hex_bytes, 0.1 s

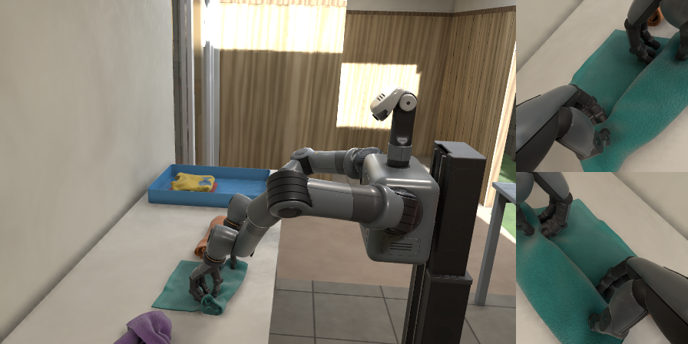R -90 777 1367, 27 96 -6, -96 26 -8, 35, tips 17 22 123, 26 72 125, 6 74 124, -15 71 121. L -117 776 1199, 27 96 -6, 86 -27 -44, 9, tips 19 -41 119, 25 -65 123, 6 -68 123, -15 -69 121. Base. Camera 1605, 1 30 95, 100 -3 0

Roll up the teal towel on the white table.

800800800800800800B948008008007F27E08058008008008027DC80080080F809800800800FFF8017F280580080C80480080C7FC7F8819801800800800
